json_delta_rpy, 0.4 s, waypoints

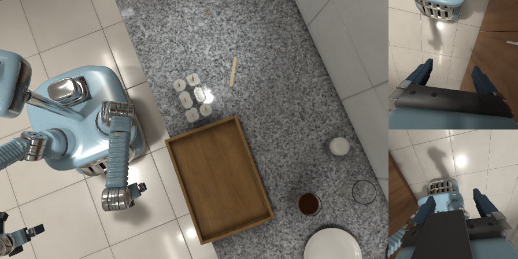R 424 -203 839, 0 0 -100, 0 -100 0, 94. L 425 203 838, 0 0 -100, 0 100 0, 94. Camera 409 459 2004, -10 4 -99, 38 93 0

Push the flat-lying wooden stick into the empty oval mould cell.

{"right": {"position": {"x": 0.1, "y": 0.5, "z": 8.3}}, "left": {"position": {"x": 0.0, "y": 0.4, "z": 8.3}}}
